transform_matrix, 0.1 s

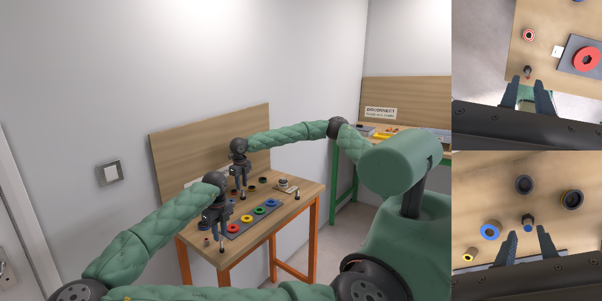R 772 -115 77, 0 0 -100, 2 -100 1, 35. L 564 209 76, 0 0 -100, 2 -100 0, 26. Base. Camera -59 674 673, 72 -61 -33, -67 -74 -9
right matrix: 1.000 0.017 0.003 0.772 0.017 -1.000 -0.005 -0.115 0.002 0.005 -1.000 0.077; gripper: 0.035
left matrix: 1.000 0.019 -0.003 0.564 0.019 -1.000 0.004 0.209 -0.002 -0.004 -1.000 0.076; gripper: 0.026
base: 0.000 0.000 0.000

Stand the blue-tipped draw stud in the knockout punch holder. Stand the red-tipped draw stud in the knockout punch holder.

right matrix: 1.000 0.017 0.002 0.772 0.017 -1.000 -0.005 -0.118 0.002 0.005 -1.000 0.076
left matrix: 1.000 0.019 -0.003 0.565 0.019 -1.000 0.004 0.207 -0.002 -0.005 -1.000 0.077
